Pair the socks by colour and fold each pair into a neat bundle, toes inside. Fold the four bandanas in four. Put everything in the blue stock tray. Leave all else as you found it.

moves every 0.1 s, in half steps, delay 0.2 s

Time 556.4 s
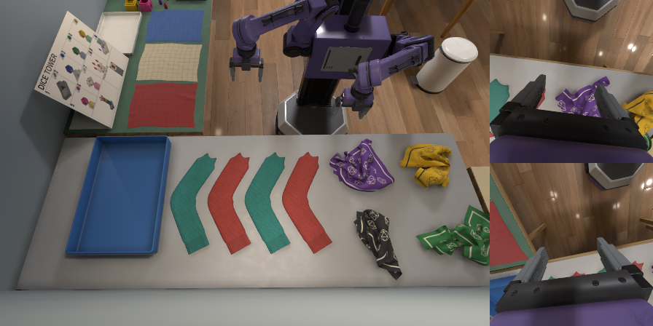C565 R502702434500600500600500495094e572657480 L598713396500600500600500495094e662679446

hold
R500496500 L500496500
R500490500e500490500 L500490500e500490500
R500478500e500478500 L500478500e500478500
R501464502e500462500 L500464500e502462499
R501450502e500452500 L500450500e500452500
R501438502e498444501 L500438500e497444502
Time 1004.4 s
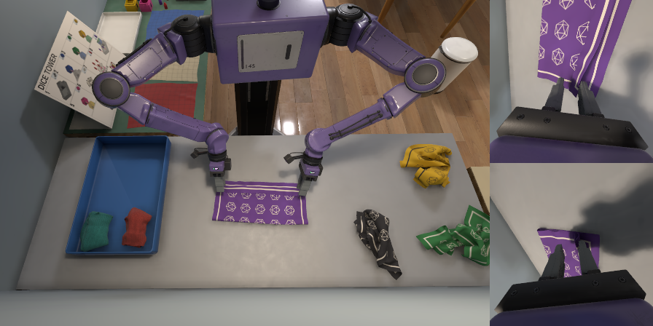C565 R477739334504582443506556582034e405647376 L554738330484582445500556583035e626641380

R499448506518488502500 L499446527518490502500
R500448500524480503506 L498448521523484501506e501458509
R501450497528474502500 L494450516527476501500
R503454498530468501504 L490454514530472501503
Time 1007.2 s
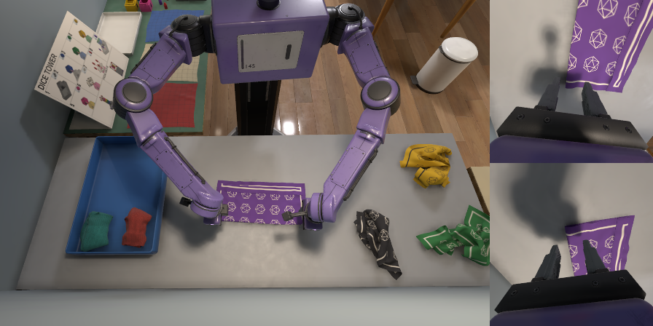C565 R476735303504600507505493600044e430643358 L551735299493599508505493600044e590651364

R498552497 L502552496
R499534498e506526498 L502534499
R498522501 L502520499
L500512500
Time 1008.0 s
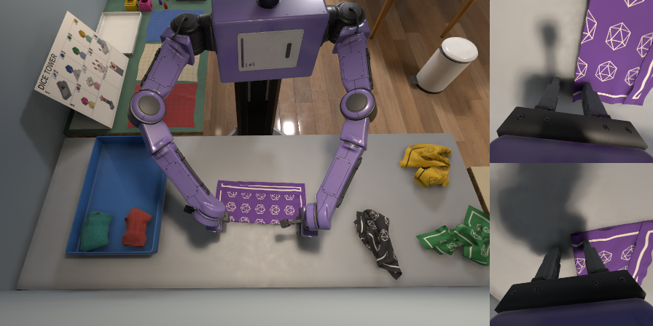C565 R476747302504600506505494600044e433650357 L551747298493600507505494600043e584659365

hold
R498506501502500499493 L501508502502500499494
R501506504 L501508504
R500506507502500499494 L500506507502500499495
R500506510 L501506509
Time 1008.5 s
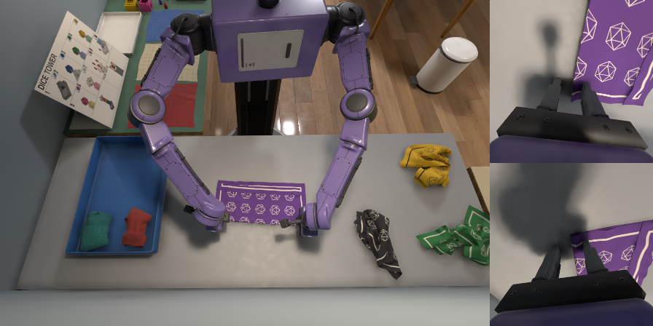C565 R476747302504600506505494600037e432650357 L551747298494600507505494600037e584659365

R500504510501500502494 L501506512503500501493
R500504514 L500506514
R499504513501500502494 L502506513501500502494
R501504512 L502506513
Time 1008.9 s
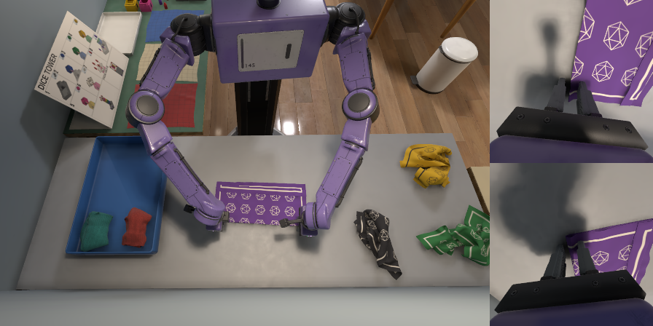C565 R476747303504600506505494600025e432649358 L551747299494600507505493600025e585658365

R500504510502500499493 L501506512501500502494
R500504510 L501506512
R500504510502500499495 L500506510500500500495
R500504510 L501506512
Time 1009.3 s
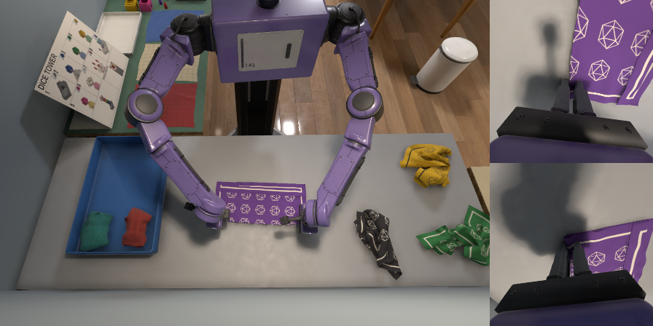C565 R476747305504600506505493600013e431648358 L551747300493600507505493600013e588656365

R500504510500500500495 L501506512
R500504510 L501506512
R500504510 L501506509
hold
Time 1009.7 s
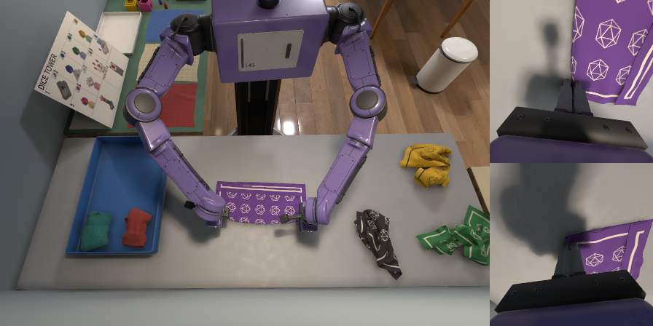C565 R476747306504600507505493600002e430648358 L551747302494600507505494600007e590655365

hold
hold
hold
hold
